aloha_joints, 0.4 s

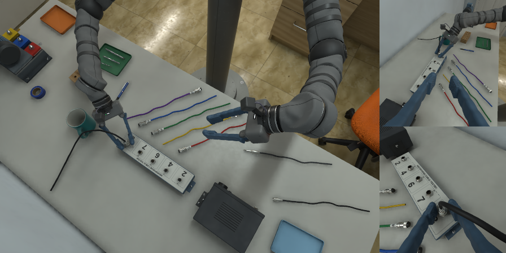R joints 42 49 -45 86 86 -58 0, 685 -284 62, 57 42 -71, 59 -81 0, 26. L joints 65 19 -34 70 -124 108 86, 652 30 292, 2 -80 -60, -99 8 -14, 30. Camera 869 40 897, -32 -11 -94, -18 98 -5
[1.138, 0.327, -0.587, 1.224, -2.160, 1.886, 1.496, 0.25, 0.736, 0.848, -0.785, 1.504, 1.509, -1.004, -0.003, 0.21]

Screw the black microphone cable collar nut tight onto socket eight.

[1.138, 0.327, -0.587, 1.222, -2.160, 1.886, 1.495, 0.25, 0.534, 0.563, -0.527, 1.720, 0.732, -1.475, 1.049, 0.10]
